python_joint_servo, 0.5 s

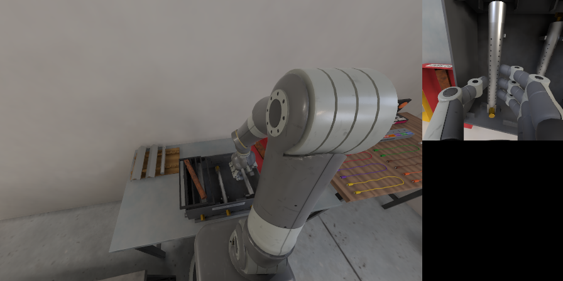R joints 9 7 -1 138 -28 39 -96, 399 -107 111, 1 -17 -99, 0 99 -17, 18, tips 0 -20 174, 30 21 177, 0 21 178, -30 21 177. Torso joints 742. Base. Camera 19 142 788, 68 -12 -72, -18 -98 0
arm.servo_j([0.165, 0.116, -0.009, 2.416, -0.480, 0.686, -1.676])
arm.gripper.move(0.018)
arm.move_thumb(0.000, -0.020, 0.174)
arm.move_index(0.030, 0.021, 0.177)
arm.move_middle(0.000, 0.021, 0.178)
arm.move_ring(-0.030, 0.021, 0.177)
torso.move(0.742)
base.move(0.000, 0.000, 0.000)

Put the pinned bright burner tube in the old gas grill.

arm.servo_j([0.154, 0.226, -0.027, 2.438, -0.508, 0.534, -1.560])
arm.gripper.move(0.003)
arm.move_thumb(0.000, 0.002, 0.165)
arm.move_index(0.030, 0.005, 0.171)
arm.move_middle(0.000, 0.002, 0.171)
arm.move_ring(-0.030, 0.009, 0.174)
